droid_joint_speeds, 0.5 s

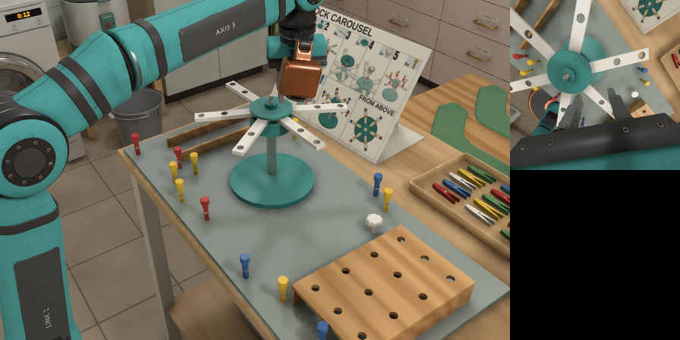R joints -26 3 83 1 94 127, 622 276 267, 0 1 -100, 98 -20 -1, 46. Camera 297 -625 807, 20 77 -61, 96 -27 -3

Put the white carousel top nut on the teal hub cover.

[0.25, 0.07, -0.02, 0.00, -0.03, -1.62, 0.59]
